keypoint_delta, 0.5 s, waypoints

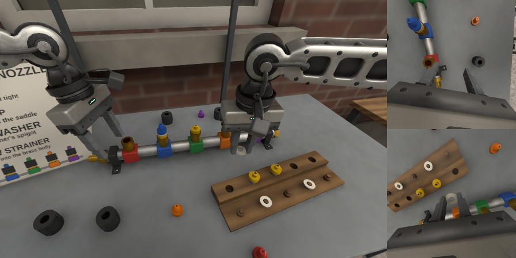R 113 298 278, 0 100 0, -100 0 -6, 25. L -193 277 278, 20 98 -3, -19 1 -98, 60. Base. Camera 1247, 0 65 76, 100 0 0

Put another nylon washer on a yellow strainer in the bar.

R418474575495501499504500500 L446532426530504532398505499 B500500500
